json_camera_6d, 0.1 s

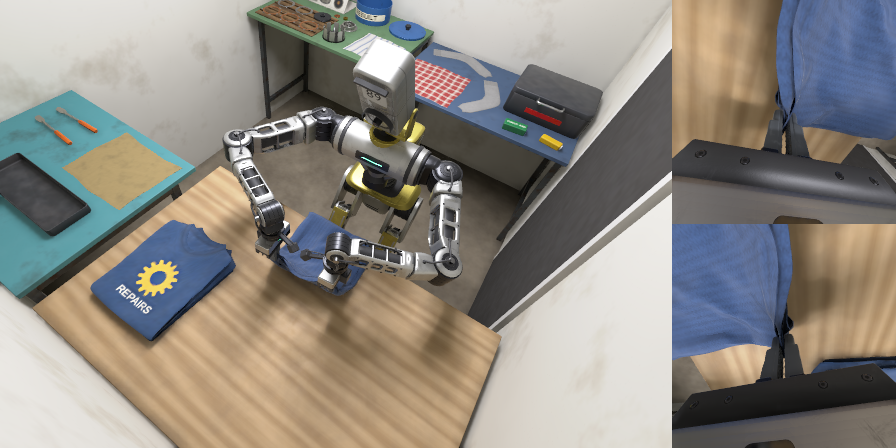R -190 96 1109, -8 59 80, -47 68 -56, 5. L -12 183 1063, -8 60 80, 47 -68 56, 7. Base. Camera 1841, 8 -59 -80
{"right": {"position": [-0.190, 0.096, 1.109], "rotation": [0.877, 0.424, -0.223, -0.472, 0.683, -0.558], "gripper": 0.005}, "left": {"position": [-0.012, 0.183, 1.063], "rotation": [-0.879, -0.419, 0.227, 0.470, -0.683, 0.559], "gripper": 0.007}, "base": [0.000, 0.000, 0.000]}

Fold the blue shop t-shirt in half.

{"right": {"position": [-0.189, 0.093, 1.106], "rotation": [0.877, 0.426, -0.223, -0.471, 0.674, -0.569], "gripper": 0.003}, "left": {"position": [-0.010, 0.180, 1.060], "rotation": [-0.879, -0.420, 0.226, 0.469, -0.675, 0.570], "gripper": 0.007}, "base": [0.000, 0.000, 0.000]}
